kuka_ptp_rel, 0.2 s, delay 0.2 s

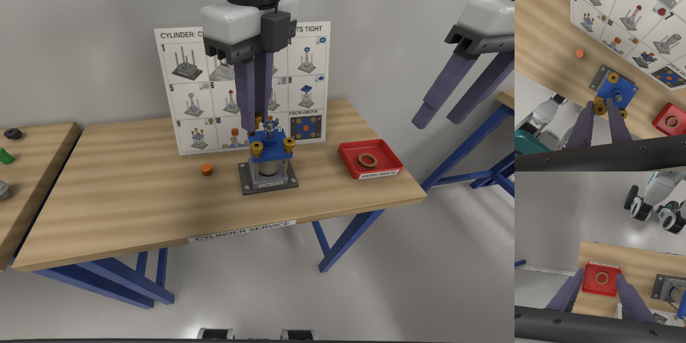R joints 123 54 -105 92 -71 102 -154, 463 -322 198, 0 0 -100, -19 98 0, 62. L joints 125 8 -107 77 -54 88 112, 456 8 198, -1 0 -100, 76 -65 -1, 24. Torso joints 281. Base. Head 0 50. Camera 147 1 425, 64 1 -77, 1 -100 0

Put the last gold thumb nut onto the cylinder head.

L: PTP_REL {A1 -2.75, A2 -6.49, A3 -2.62, A4 -11.20, A5 1.06, A6 1.08, A7 8.92}
L: GRIP(0.0)
